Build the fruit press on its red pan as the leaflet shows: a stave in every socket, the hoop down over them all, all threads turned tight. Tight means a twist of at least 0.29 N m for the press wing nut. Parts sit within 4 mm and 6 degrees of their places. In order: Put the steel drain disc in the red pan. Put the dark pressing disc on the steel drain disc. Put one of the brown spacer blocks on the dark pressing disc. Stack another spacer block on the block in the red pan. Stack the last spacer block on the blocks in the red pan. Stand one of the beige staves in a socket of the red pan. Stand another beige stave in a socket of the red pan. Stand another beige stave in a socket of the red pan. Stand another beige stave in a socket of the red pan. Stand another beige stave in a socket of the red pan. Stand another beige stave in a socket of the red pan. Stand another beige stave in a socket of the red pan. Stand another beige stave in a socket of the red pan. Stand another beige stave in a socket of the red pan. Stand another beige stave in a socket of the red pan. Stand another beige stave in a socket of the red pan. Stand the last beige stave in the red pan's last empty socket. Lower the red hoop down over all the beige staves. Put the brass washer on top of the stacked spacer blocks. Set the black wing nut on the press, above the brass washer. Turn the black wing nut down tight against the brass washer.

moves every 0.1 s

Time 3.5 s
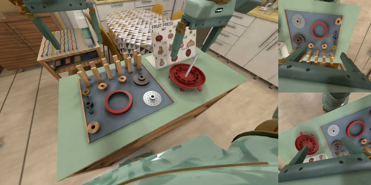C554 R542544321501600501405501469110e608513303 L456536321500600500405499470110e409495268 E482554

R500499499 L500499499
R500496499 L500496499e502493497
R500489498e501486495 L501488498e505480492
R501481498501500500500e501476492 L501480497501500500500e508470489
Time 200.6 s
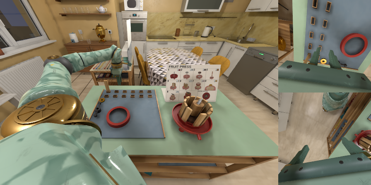C540 R604549226501600500436501577110e607515156 L463599396501600500498500400030e418541339 E550540

L454502527
L454503527
L456503526
L459503525
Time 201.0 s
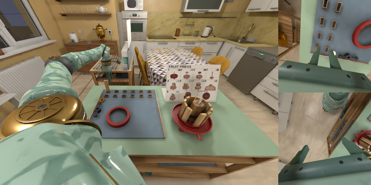C540 R604549226501600500436501577110e608515156 L443600408501600499499499400030e419542340 E550540

L463503522501499500500
L474503516
L485502510501500501500
L494500505
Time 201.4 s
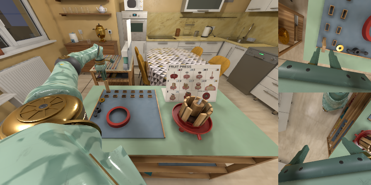C540 R604549226501600499436501577110e608515156 L431602415501600500499500400030e425543343 E550540

hold
hold
L500500500
L500501500
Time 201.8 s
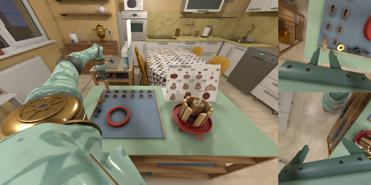C540 R604549226501600499436501577110e607515156 L430602416500600500499500400030e426543343 E550540

L500505500
L500511500500501500500
L500518500
L501521500
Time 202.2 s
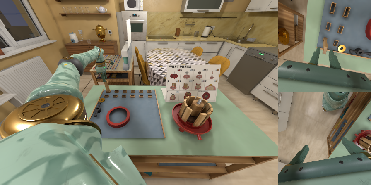C540 R604549226501600499436501577110e607515156 L430607416500600500498500400030e427544344 E550540

L500518500
L499512500
L500505500
hold
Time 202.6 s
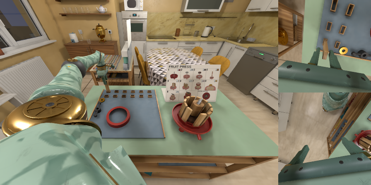C540 R604549226501600499436501577110e607515156 L431613416500600500498500400030e428546344 E550540

hold
L499500500500501500470
hold
hold
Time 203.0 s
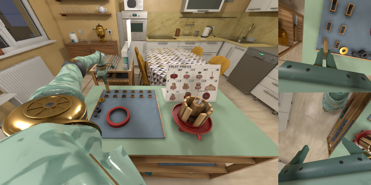C540 R604549226501600499436501577110e607515156 L431613416500600500497500400011e429547344 E550540

L500499499
hold
hold
hold
hold
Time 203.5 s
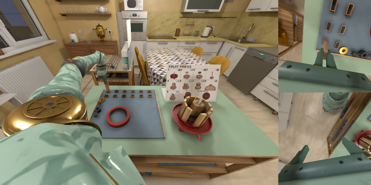C540 R604549226501600499436501577110e607515156 L431613416500600500497500400011e428546344 E550540

hold
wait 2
L501493500
L502486499
L508479494
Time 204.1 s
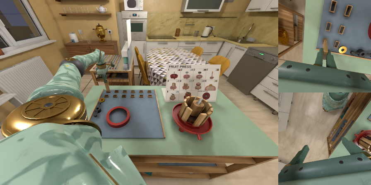C540 R604549226501600499436501577110e607515156 L431609416500600500497500400011e427545344 E550540

L517474487500502499500
L529477480500503500500
L539484474500504500500
L544487471499505499500
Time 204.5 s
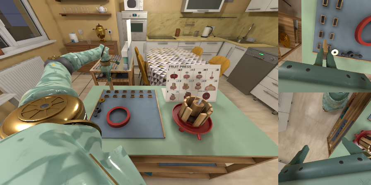C540 R604549226501600499436501577110e607515156 L445600406500600501492501400011e418542339 E550540

L545488470499505499500
L545488470499505500500
L545488470499505500500
L545488471499505499500
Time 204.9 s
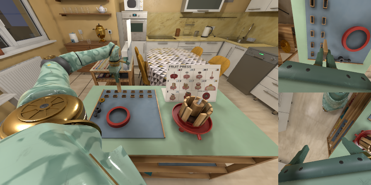C540 R604549226501600499436501577110e607515156 L465595393500600501485501401011e416541338 E550540

L545488470499505499500
L544488470499505499500
L545488470499505500500
L545488471499505500500e519497512
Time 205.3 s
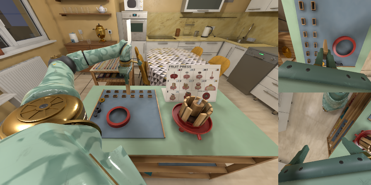C540 R604549226501600499436501577110e608515156 L484590380500600501477501403011e421541341 E550540

L545488471499505500500e521494512
L544487470499505499500
L544488470500505500500
L544488471500505500500
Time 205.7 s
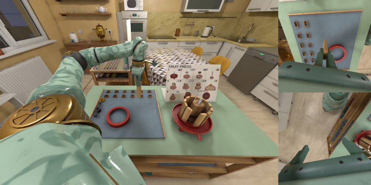C540 R604549226501600499436501577110e607515156 L503584367500600501470501405011e432539346 E550540

L544487471500505499500
L544487471499505499500
L544488470499505500500
L544488470500505500500
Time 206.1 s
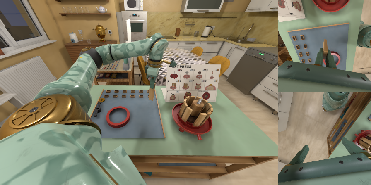C540 R604549226501600499436501577110e607515156 L522579354500600500463500407011e448537350 E550540

L544488471500505499500
L543487471500504499500
L543487471500504499500
L544488471500505500500
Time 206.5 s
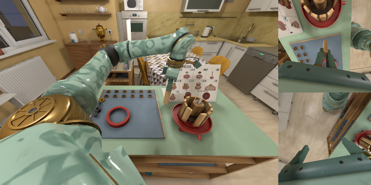C540 R604549226501600499436501577110e607515156 L541573341500600500457500410011e468533350 E550540

L544488470500505500500
L543487470500505499500
L543488471500505499500
L543494472500505499500
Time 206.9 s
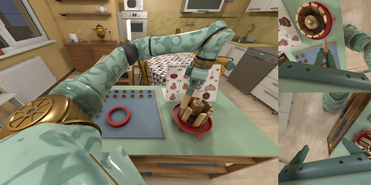C540 R604549226501600499436501577110e607515156 L561569328500600500450500413011e489529345 E550540

L540504473500505499500
L528524481
L516542490500502499500e513530496
L508549496
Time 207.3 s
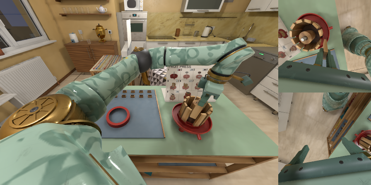C540 R604549226501600499436501577110e607515156 L572581320500600500446500416011e502534339 E550540

L504545498
L502532498
L501519498
L500508499
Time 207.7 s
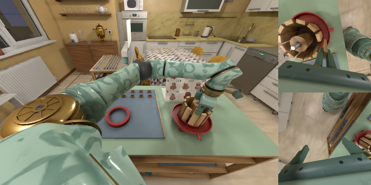C540 R604549226501600499436501577110e607515156 L573594319500600500446500416011e503543339 E550540

L500502500
hold
hold
L502502504
L504506508
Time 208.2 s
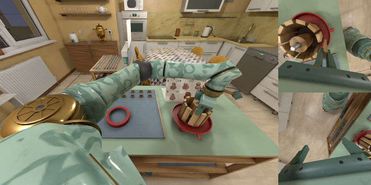C540 R604549226501600499436501577110e607515156 L574594320501600500446500416011e503544338 E550540

L505509510
L505510509
L503510505
L501510502
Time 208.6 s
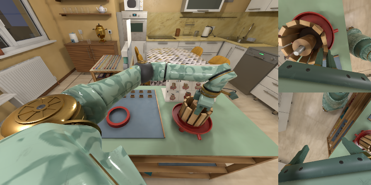C540 R604549226501600499436501577110e607515156 L576599324500600500446500416011e504546338 E550540

L500510501
L499511500
L499510500
L500508500
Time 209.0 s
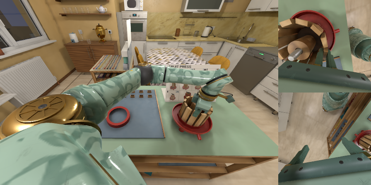C540 R604549226501600499436501577110e607515156 L576603324501600500446500416011e504549337 E550540

L500505500
hold
hold
L500500500500500500519
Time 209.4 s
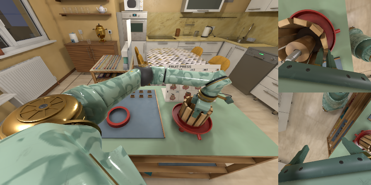C540 R604549226501600499436501577110e607515156 L576605324501600500446500416011e504550337 E550540

hold
hold
hold
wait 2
L499492500
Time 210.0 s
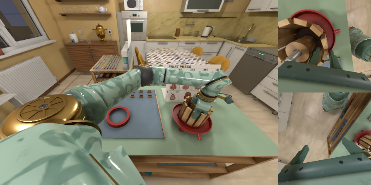C540 R604549226501600499436501577110e607515156 L576605324500600500446500416030e504550337 E550540

L498484500
L490475502500498500500
L479472506500495500500
L465481511500492500500e467496518
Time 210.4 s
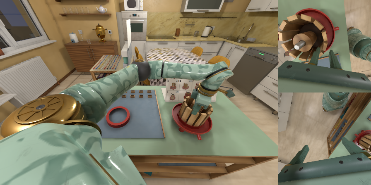C540 R604549226501600499436501577110e607515156 L571595325501600500449500414030e500544340 E550540

L453495515500489500500
L448507517500488500500
L447514517500488501506
L449516517499488501500
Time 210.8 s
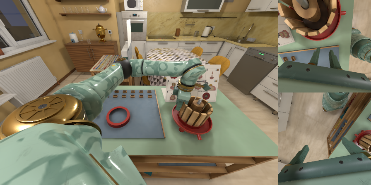C540 R604549226501600499436501577110e607515156 L550597333501600501464501407036e479547349 E550540

L449517516499489501500
L448518516500489501500
L448517517500488501500
L449517516500488501500
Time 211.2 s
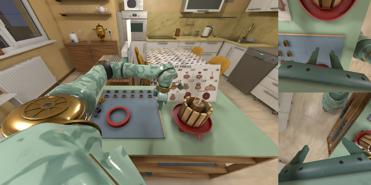C540 R604549226501600500436501577110e607515156 L528604340501600500481501402036e456551351 E550540

L449517516500489501500
L449517516500489500500
L449517516500488500500
L449516516500488501500
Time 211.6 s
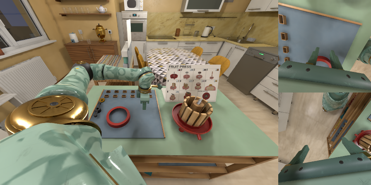C540 R604549226501600500436501577110e607515156 L506612348501600501499501400036e433550346 E550540

L449516517500489501500
L450516517500489500500
L449517516500488500500
L449517516500488500500
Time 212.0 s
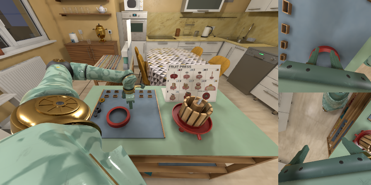C540 R604549226501600500436501577110e607515156 L484620355501600500517500401036e416544338 E550540

L450516516500489500500
L453515515500490501500
L458513513500491501500
L469509510500493500500
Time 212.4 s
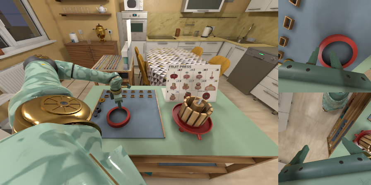C540 R604549226501600499436501577110e608515156 L464627362500600500532500405036e408538331 E550540

L481505506501496500500
L492503502501498500500
L498501501
hold
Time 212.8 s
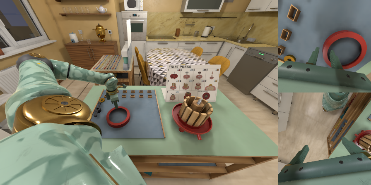C540 R604549226501600499436501577110e607515156 L459628364500600501536500407036e406536330 E550540

hold
L500503498
L499508497
L499514497
